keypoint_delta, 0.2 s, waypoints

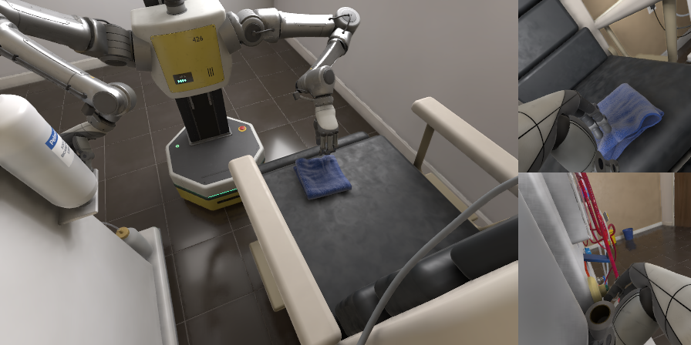R -506 498 392, -12 64 -76, -99 0 15, 39, tips 12 12 134, 16 89 135, 6 47 81, -11 43 71. L 193 692 646, 2 100 -10, -19 10 98, 40, tips 14 -23 134, 25 -78 135, 6 -79 135, -11 -79 131. Camera 1299, -4 79 61, 100 5 0

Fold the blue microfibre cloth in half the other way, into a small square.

R500500500495501501504500500t500500500m500500500r500500500 L528472462499500505501500496t500500500i500499500m500500500r500500501
